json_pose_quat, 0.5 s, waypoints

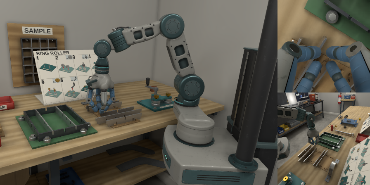R 445 -145 75, 2 0 -100, 38 -93 1, 20, tips 0 -20 158, 19 0 157, 0 19 157, -19 0 157. Base. Camera 314 793 440, -3 -96 -29, -100 2 6
{"arm": {"position": [0.445, -0.145, 0.075], "rotation": [0.002, 0.981, 0.192, 0.010], "gripper": 0.020, "thumb": [0.000, -0.020, 0.158], "index": [0.019, 0.000, 0.157], "middle": [0.000, 0.019, 0.157], "ring": [-0.019, 0.000, 0.157]}, "base": [0.000, 0.000, 0.000]}

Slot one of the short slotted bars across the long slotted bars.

{"arm": {"position": [0.339, -0.154, 0.066], "rotation": [0.000, 0.997, -0.076, 0.000]}}
